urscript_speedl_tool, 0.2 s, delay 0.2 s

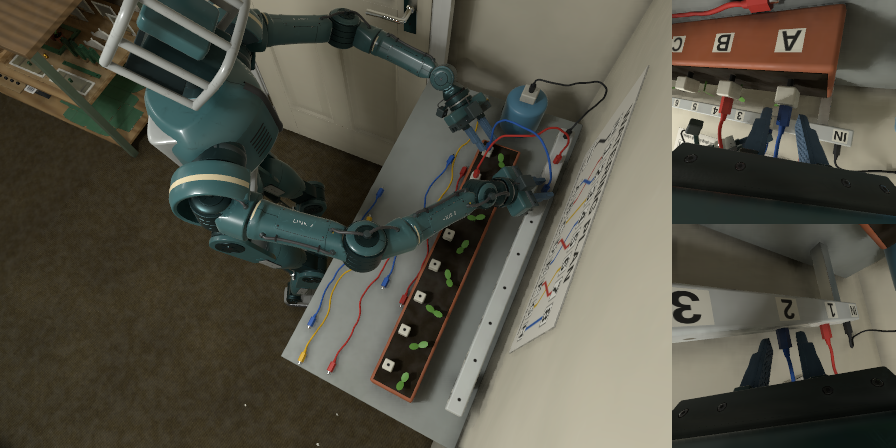R 364 1053 507, 83 50 26, -29 -1 96, 30. L 261 1100 676, 53 50 -69, 80 -1 60, 30. Base. Camera 2026, -12 92 38, 99 13 0

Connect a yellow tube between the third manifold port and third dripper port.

speedl(in_tool([0.014, 0.030, -0.129, -0.02, 0.15, -0.10]), a=5) # right
rq_move(184) # right
speedl(in_tool([-0.023, -0.006, -0.076, 0.03, 0.15, 0.15]), a=5) # left
rq_move(184) # left
set_base([0.000, 0.000, 0.00])
